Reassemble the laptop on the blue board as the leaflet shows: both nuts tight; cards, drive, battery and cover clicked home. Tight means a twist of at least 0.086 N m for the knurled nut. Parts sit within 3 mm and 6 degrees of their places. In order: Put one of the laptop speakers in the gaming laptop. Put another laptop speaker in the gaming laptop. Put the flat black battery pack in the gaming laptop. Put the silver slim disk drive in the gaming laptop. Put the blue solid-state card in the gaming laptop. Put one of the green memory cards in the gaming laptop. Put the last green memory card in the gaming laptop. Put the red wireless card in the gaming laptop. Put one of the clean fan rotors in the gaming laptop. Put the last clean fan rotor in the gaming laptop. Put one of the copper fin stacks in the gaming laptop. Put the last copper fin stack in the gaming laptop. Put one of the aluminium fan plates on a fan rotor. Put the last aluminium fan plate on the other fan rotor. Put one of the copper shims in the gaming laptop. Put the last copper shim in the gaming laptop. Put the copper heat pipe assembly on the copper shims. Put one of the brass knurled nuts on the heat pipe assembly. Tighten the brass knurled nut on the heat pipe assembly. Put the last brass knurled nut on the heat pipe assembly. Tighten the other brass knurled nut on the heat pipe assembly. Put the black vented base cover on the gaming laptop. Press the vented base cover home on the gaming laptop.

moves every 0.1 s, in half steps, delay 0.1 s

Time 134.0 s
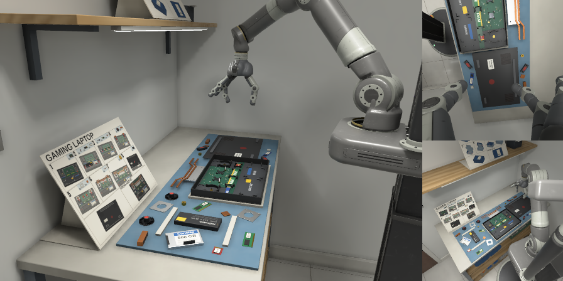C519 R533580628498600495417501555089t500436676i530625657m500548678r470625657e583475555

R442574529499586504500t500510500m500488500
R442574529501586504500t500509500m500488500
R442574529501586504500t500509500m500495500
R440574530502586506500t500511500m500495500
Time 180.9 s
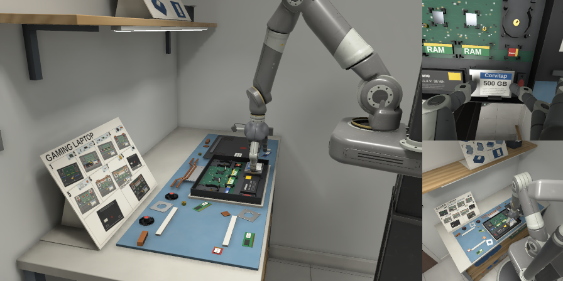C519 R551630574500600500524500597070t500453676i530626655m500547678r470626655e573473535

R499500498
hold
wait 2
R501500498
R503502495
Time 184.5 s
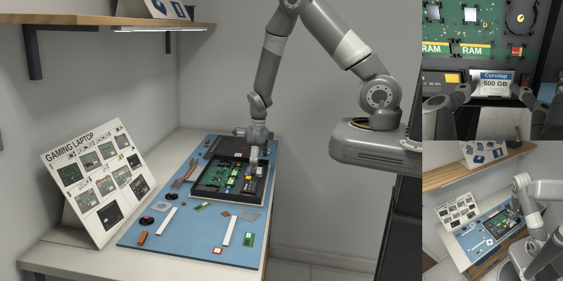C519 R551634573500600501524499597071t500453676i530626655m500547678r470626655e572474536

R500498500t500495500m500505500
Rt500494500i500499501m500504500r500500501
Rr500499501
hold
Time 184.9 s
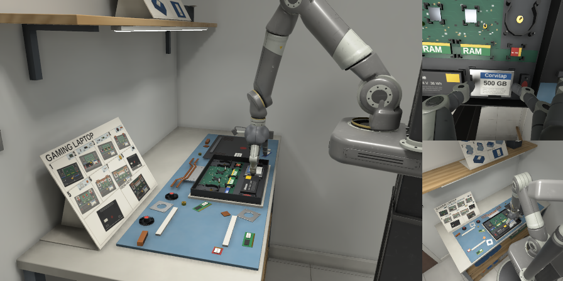C519 R551633573500600500524500597081t500448676i530626656m500551678r470626656e572474537

R502494499i500499501
R500482500r500501499
R500476500r500503497
R500480500r500503497
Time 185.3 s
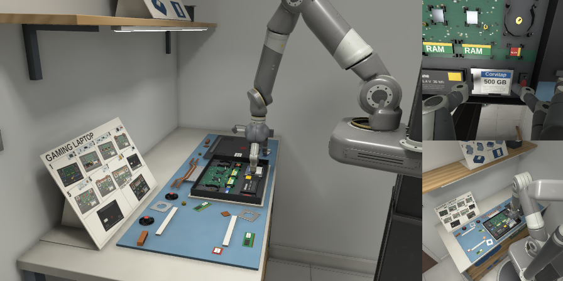C519 R551630573499600500524500597081t500447676i530625657m500551678r470620661e574472535

R500488500r500503497
R500492500r500503497
R500494500r500503497
Rr500503497
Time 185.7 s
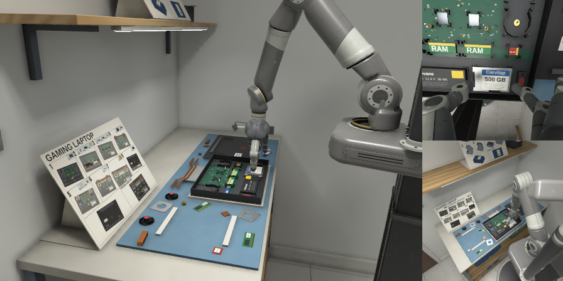C519 R551628573500600500524500597081t500447676i530625657m500551678r470618663e575471534

Rr500503497
Rr500503497
hold
Rr500505496
Rr500506495
hold
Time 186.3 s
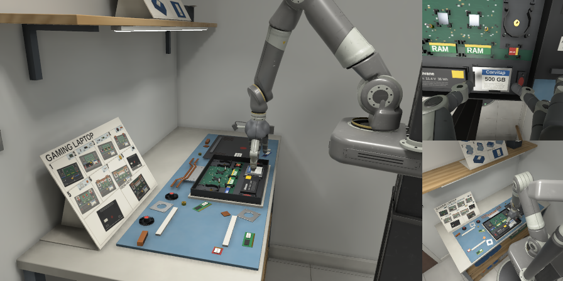C519 R551628573500600500524500597081t500447676i530625657m500551678r470617664e575471533

Rr500505496
R504496505500492500500t500509500m500492499r500506495
R507488517501478498500t500512500m500488499
R512488534501456498500t500512500m500488500
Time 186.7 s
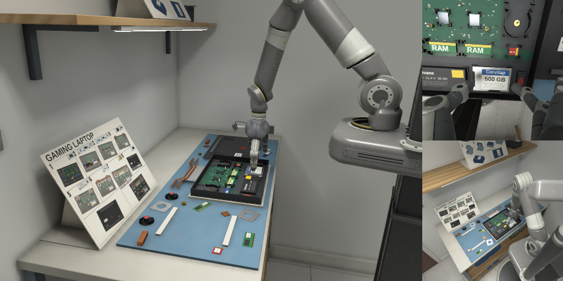C519 R552627574500600500519500598075t500450676i530625657m500548678r470622659e576470534

R516494549503434495500t500512500m500488500
R522498560504422493500t500505499i500499501m500492499r500501499
R524500562504418493500t500519496i500495504m500471492r500498501
R524500562502416493500t500501500i500499500m500498500r500501499
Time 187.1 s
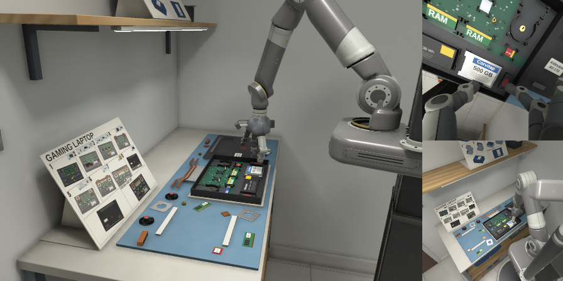C519 R556626585503600503468498595050t500461675i530624657m500535677r470623658e579471542

R525500564503414495500t500517496i500497502m500477493r500500499
R525500566505414494500t500496502i500503497m500512504r500505496
R525500564505416494500i500503498
R524500562505416496500
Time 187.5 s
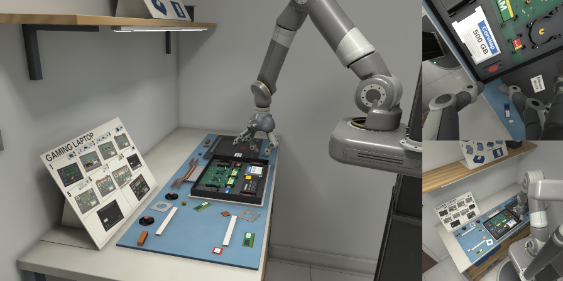C519 R562626599504600508416499555029t500471674i530622658m500522675r470620661e586472553

R525500564508416500500r500504496
R525500564509418502500r500503497
R523500560507420504500r500503497
R523500558507424504500r500504496
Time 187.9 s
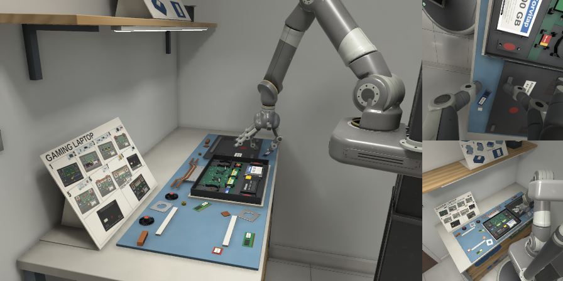C519 R567626613497599514400498493045t500465676i530625657m500533678r470622660e599472564

R524500555507428502500
R522500554505428503500
R522504554505428503500
R522508554507430504500
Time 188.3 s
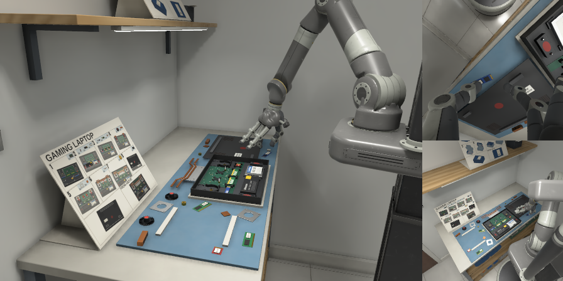C519 R572626625487598514420498440045t500465676i530625657m500533678r470622660e618476576

R516514541506446505500
R510520526503464503500
R506524513502480501500
R502522506
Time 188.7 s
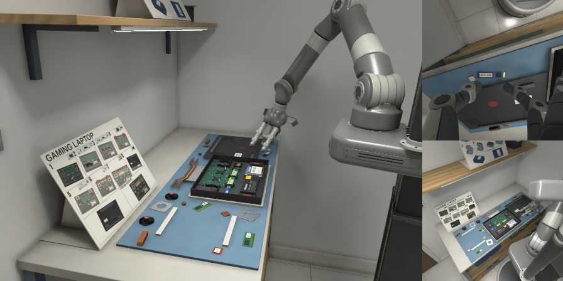C519 R575630633481597511447499415045t500465676i530625657m500533678r470622660e630484584

R501514502
R500508500
R500504500
hold
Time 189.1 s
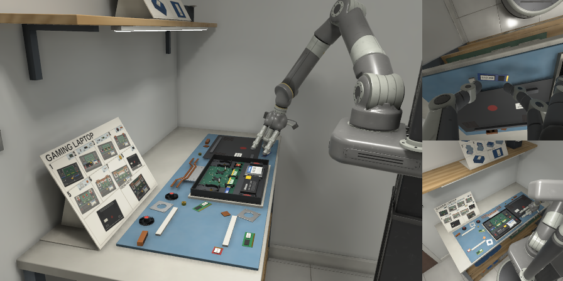C519 R575633634480597511448500414045t500465676i530625657m500533678r470622660e630485585

hold
hold
hold
R499504498
R499508498499500498500
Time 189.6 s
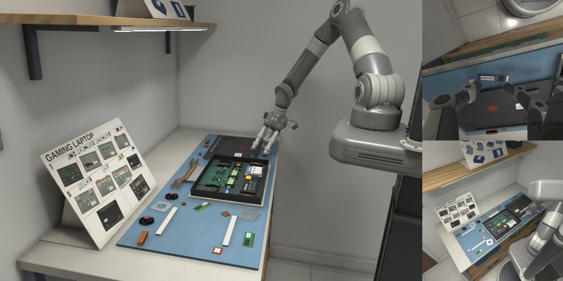C519 R575633634480597512448500415045t500465676i530625657m500533678r470622660e629485585

R499508498
R500508500
R502514499
R499518498
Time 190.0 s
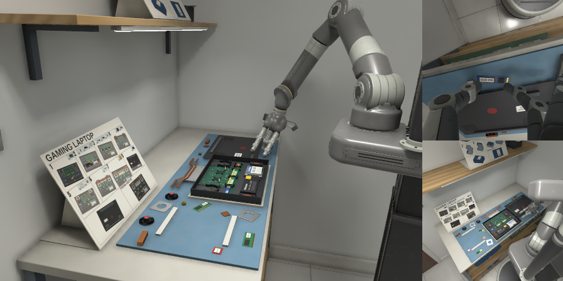C519 R575636633481598511448500415045t500465676i530625657m500533678r470622660e628487586

R499520498
R500518500
hold
hold
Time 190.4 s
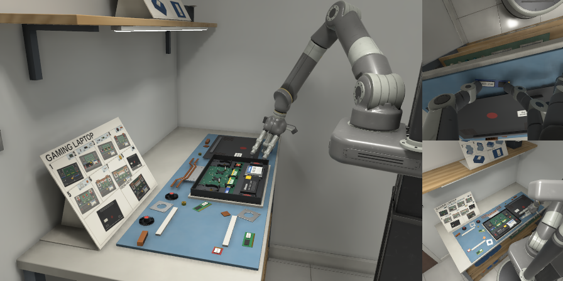C519 R575638633481598512448500414045t500465676i530625657m500534678r470622660e627488587

R500506500t500504500m500496500r500503497
Rm500495500
hold
Rt500505500m500495500
Rm500500501
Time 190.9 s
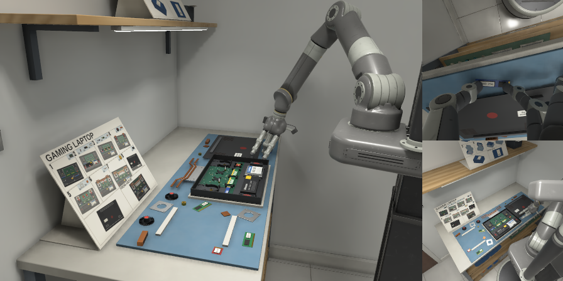C519 R575638633481598512448500414040t500468676i530625657m500531678r470621660e627488587

Rt500504500
Rt500501500m500498500
Rt500504499i500498502m500491498r500502498
Rt500509498i500494505m500485496r500498501
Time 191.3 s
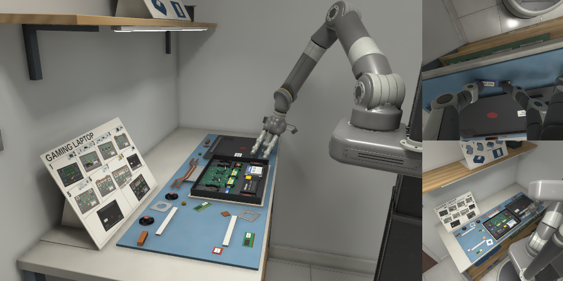C519 R575638634481597512448500414039t500469676i530625657m500531678r470621661e627488587

Rt500511496i500492506m500481494r500494505
R501504498i500492506r500493505
R501494498i500492506r500494504
R502482499t500512497i500492505r500495503
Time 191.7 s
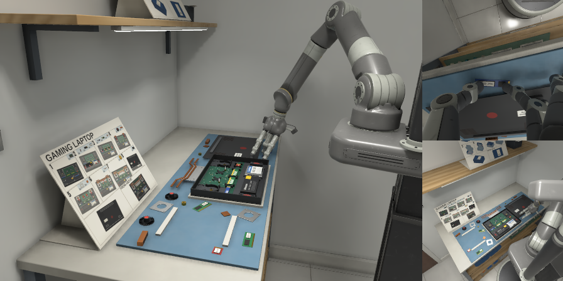C519 R575638633481598511448500415039t500469676i530616664m500531678r470612667e627488587

R500476500t500510497i500492505m500484495r500493505
R500480500t500506498i500492505m500489497r500492505
R498488501t500505499i500492505m500491498r500494504
R500492500i500492505r500500499
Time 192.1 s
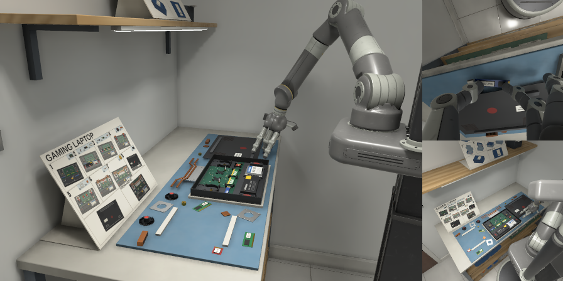C519 R575634633481598511448500415039t500469676i530606670m500531678r470604673e628485585

Ri500492504r500501499
Ri500494503r500500499
Rr500496502
hold
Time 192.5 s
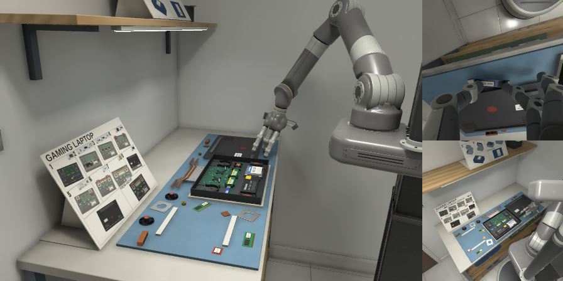C519 R575633633481598511448500415039t500468676i530598674m500530678r470603672e629485585

Rr500495503
hold
hold
Ri500508496r500508496
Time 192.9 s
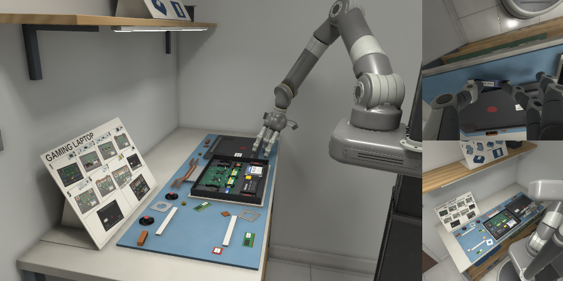C519 R575633633481598511448500415039t500468676i530598675m500530678r470599675e629485585

Rr500508496
Rr500507496
Ri500507496r500507495
Ri500507495r500507495
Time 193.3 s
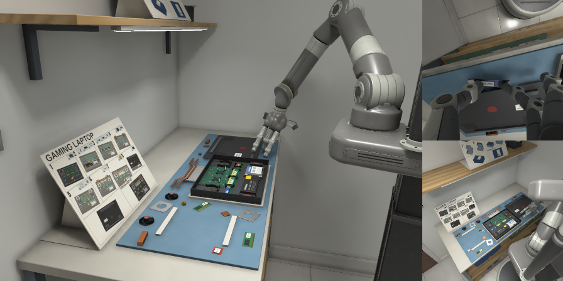C519 R575633633481598511448500415039t500468676i530606671m500530678r470607670e629485585

Ri500507495r500507495
Ri500507495r500507495
Ri500507495r500507495
hold
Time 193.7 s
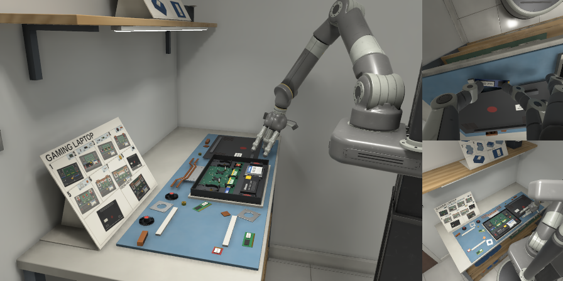C519 R575633633481598511448500415039t500468676i530614665m500530678r470616664e629485585

hold
R496476495
R492456486500504500500
R484462465500522500500
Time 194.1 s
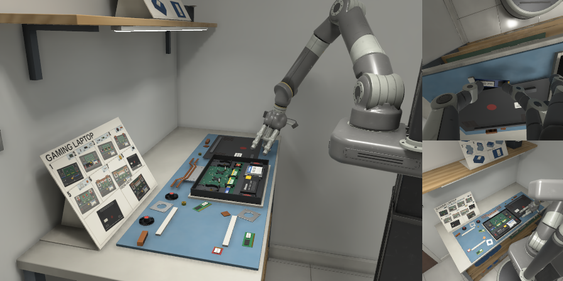C519 R575628632481598512447500415039t500468676i530617663m500530678r470619662e629481582

R474480447500540500500
R469490442501548498500
R468494440501548498500
R468498439500548500500e412478440
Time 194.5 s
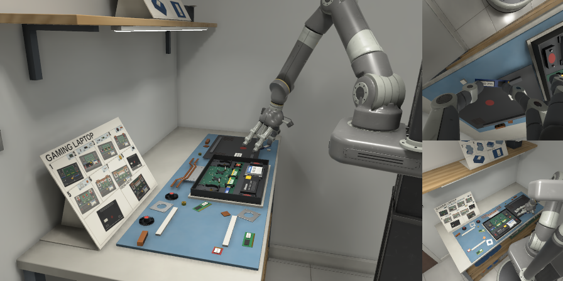C519 R567625618487597518419500441039t500468676i530617663m500530678r470619662e611473570

R467500437500548500500e421484442
R467500437500548500500e424488439
R467500435500550500500e427492436
R467500435500550500500e436496435
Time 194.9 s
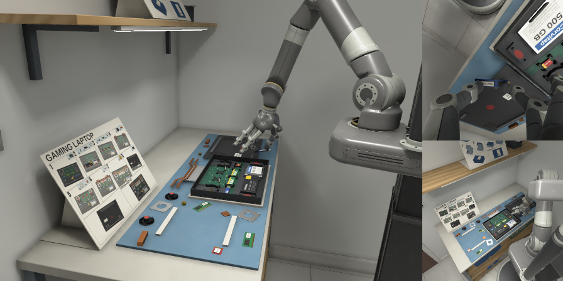C519 R560625604494597522403500475039t500468676i530617663m500530678r470619662e594470557

R464500431500552500500e442498437
R460500426499556498500e445500439
R458502419499560498500e444504435
R453502409500568500500e444508427
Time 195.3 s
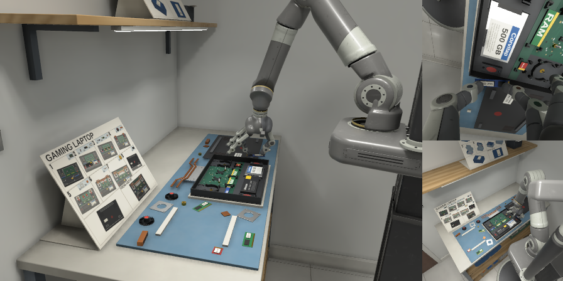C519 R552626590503597522401500513039t500468676i530617663m500530678r470619662e581470543

R446500401502576499500e447512424
R445500395502580499500e452514428
R444502393500582500500e456518436
R445502395498580501500
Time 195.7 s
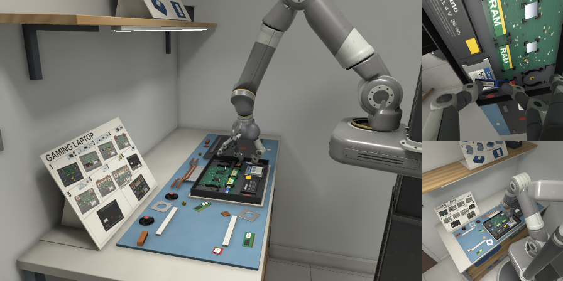C519 R540626567515597518427499568039t500468676i530617663m500530678r470619662e570473527

R445500397498580501500
R445500397500580500500
R445502395500580500500
R448502400498576501500
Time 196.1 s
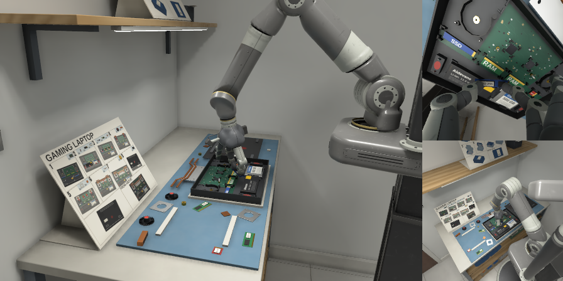C519 R528626544523597506480499598039t500468676i530617663m500530678r470619662e563478515

R456502411498570501500
R467508435501554502500
R480518460501534502500
R490522480498518501500
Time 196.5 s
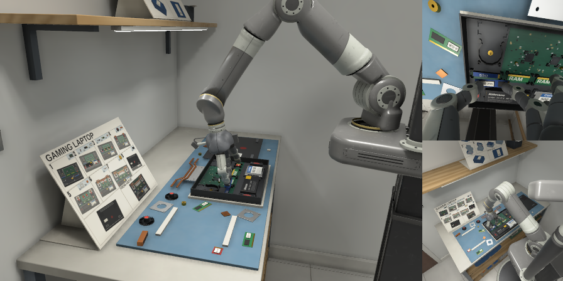C519 R520628529523597496522498598039t500468676i530617663m500530678r470619662e559482508

R494520493
R500514500
R500508500
R500504500
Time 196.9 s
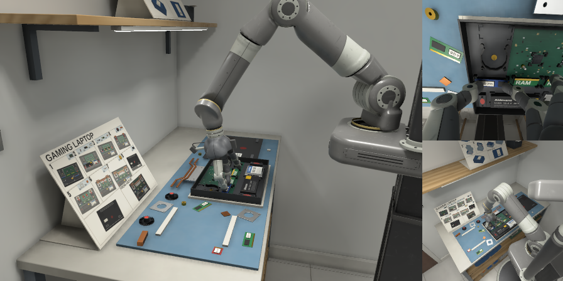C519 R519631528523597495525499597039t500468676i530617663m500530678r470619662e557484509

hold
hold
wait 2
R504502499499498502500
R506504498
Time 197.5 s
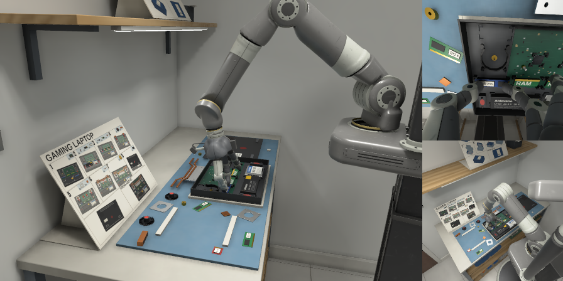C519 R519632528522597495524500597039t500468676i530617663m500530678r470619662e557484509

R504508499
R500512500
hold
R500502500
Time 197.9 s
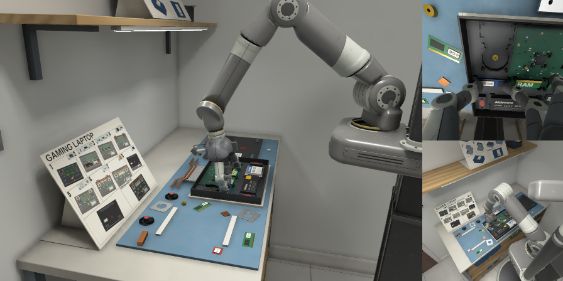C519 R520633527522597494524500597039t500468676i530617663m500530678r470619662e557484510

Ri500505496r500504497
hold
Ri500505496
Ri500503497r500503498
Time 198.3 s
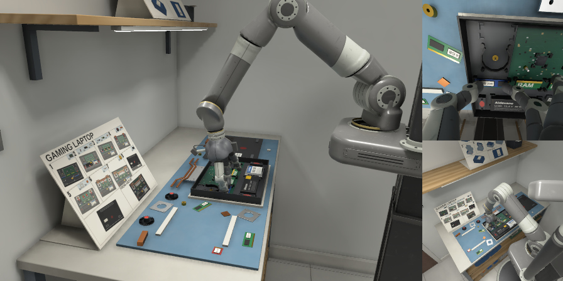C519 R520633527522597494524500597039t500468676i530621660m500530678r470622660e557484510

Ri500502498
hold
R500504500
R500512500
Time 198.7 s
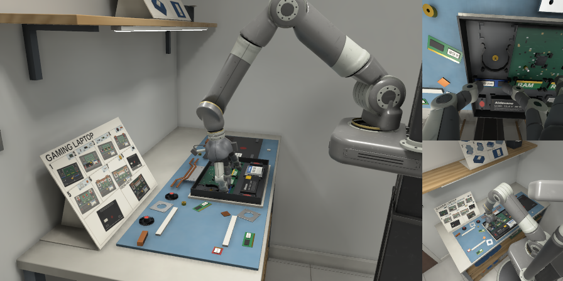C519 R520633527521598494524500597039t500468676i530623658m500530678r470624658e557484510

R500520500
R500526500i500500501r500502498
R500532500t500504499
R500534500i500501500m500494499
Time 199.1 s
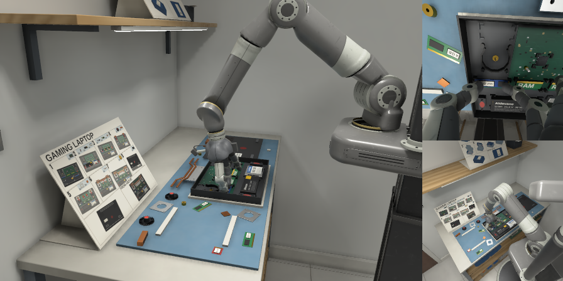C519 R520634527521598494524501597039t500468675i530624657m500530677r470625657e556485510

R500532500i500502498
R500522500
R500512500
R500506500
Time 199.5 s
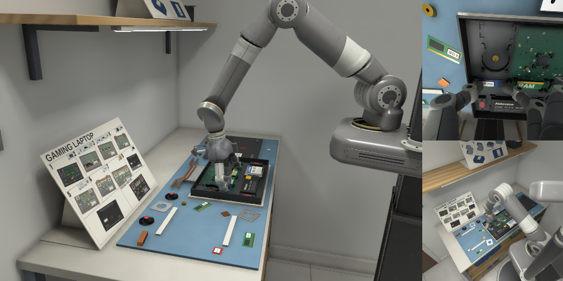C519 R520634527521598494524501597039t500468675i530624658m500530677r470626655e556485510

R500500500
R500498500
R500496500
hold
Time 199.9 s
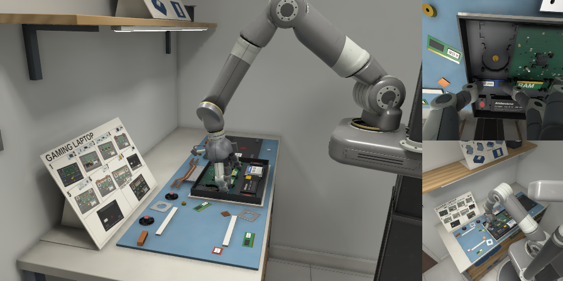C519 R520634527522597494524500597039t500468676i530624658m500530678r470626655e557485510

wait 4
Rt500502499i500501499m500497499
Rt500501500i500501500m500501500
Rt500498500m500502500
Ri500501499
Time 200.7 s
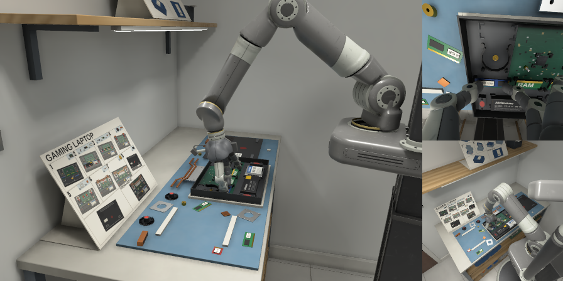C519 R520633527522597495524500597039t500468676i530623658m500530678r470626655e557484509

R501494502
R501482502t500498500r500499501
R500476500m500501500
R500480500
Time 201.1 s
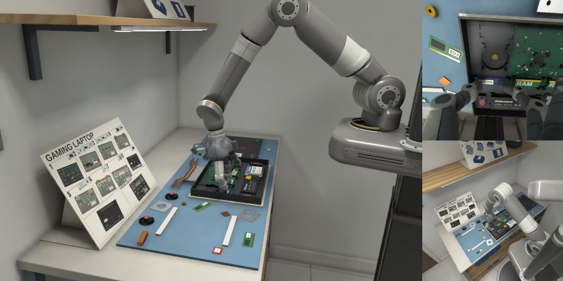C519 R520631527522598495524500597042t500466676i530624657m500532678r470626656e558482509

R500488500
R500492500
R500494500
hold
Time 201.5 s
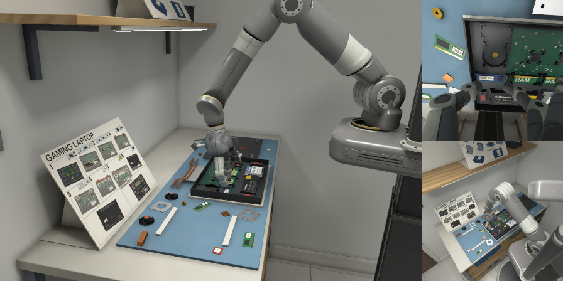C519 R520628527522597495524500597044t500466676i530624657m500532678r470625656e559481509

hold
hold
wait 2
R505494480499486502500t500508500m500492500
R511488457499472504500t500511500m500489500
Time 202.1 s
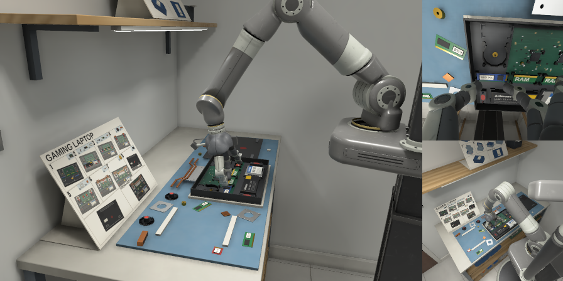C519 R520628527522598495522500597044t500466676i530624657m500532678r470625656e560480508

R518490426500452508500t500511500m500489500
R522496402499436511500t500501500m500499500
R524498389499426511500t500504499i500498502m500493498r500497503
R527498386499424511500t500502500i500500499m500499500r500500501
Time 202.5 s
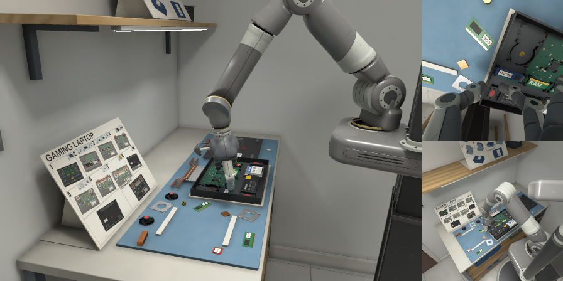C519 R523626509516599502482501598025t500475676i530624657m500523678r470625656e567474499

R527500384496424509500t500505499i500499501m500493498r500498502
R527500386494424508500t500508498i500496504m500489497r500494505
R526500388491424507500t500499500i500503497m500501500r500500499
R525500391490426507500t500503499i500502498m500497499r500502498
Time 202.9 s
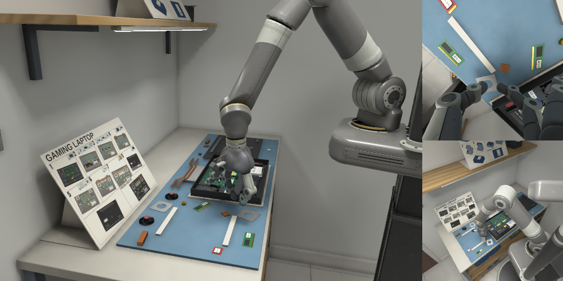C519 R528626484506600505429500571012t500480674i530621660m500515675r470619662e573471490

R523502400490430507500t500500502i500504496m500504503r500507494
R519506413491440505500t500501500i500501499m500498500r500506495
R514516442494460502500t500505499i500494505m500492498r500501499
R508524469496480501500t500499501i500501499m500501501r500503497
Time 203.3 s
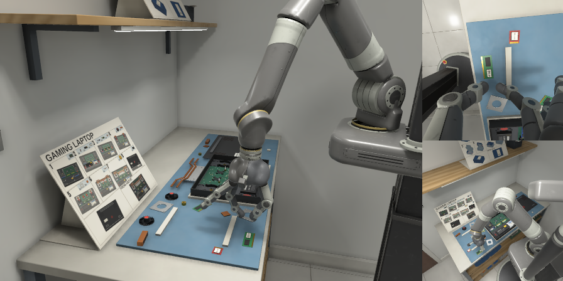C519 R532627463500600500404500528013t500480675i530624657m500516677r470623659e573471485

R503524489498494501500t500499501
R501518496
R500512500
R498508501
